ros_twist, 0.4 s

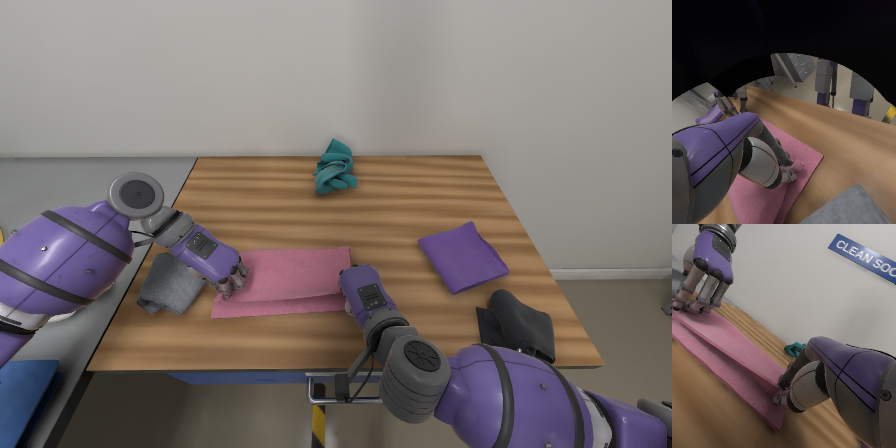R 401 -21 826, 45 14 -88, 84 26 48, 0, tips 15 40 125, 21 52 126, 3 47 126, -12 47 121. L 403 211 825, 0 0 -100, 37 93 0, 0, tips 17 -37 125, 21 -52 126, 4 -48 123, -12 -47 120. Base. Head 0 50. Camera 166 0 1302, 64 0 -77, 0 -100 0

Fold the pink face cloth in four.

right_twist: {linear: {x: -0.007, y: -0.001, z: 0.013}, angular: {x: 0.00, y: 0.00, z: 0.00}}
right_gripper: {position: 0.000}
right_thumb: {thumb_x: 0.000, thumb_y: 0.000, thumb_z: 0.000}
right_index: {index_x: 0.000, index_y: 0.000, index_z: 0.000}
right_middle: {middle_x: 0.000, middle_y: 0.000, middle_z: 0.000}
right_ring: {ring_x: 0.000, ring_y: 0.000, ring_z: 0.000}
left_twist: {linear: {x: -0.007, y: 0.001, z: 0.015}, angular: {x: 0.00, y: 0.00, z: 0.00}}
left_gripper: {position: 0.000}
left_thumb: {thumb_x: 0.000, thumb_y: 0.000, thumb_z: 0.000}
left_index: {index_x: 0.000, index_y: 0.000, index_z: 0.000}
left_middle: {middle_x: 0.000, middle_y: 0.000, middle_z: 0.000}
left_ring: {ring_x: 0.000, ring_y: 0.000, ring_z: 0.000}
cmd_vel: {linear: {x: 0.000, y: 0.000}, angular: {z: 0.000}}
head: {pan: 0.00, tilt: 0.00}
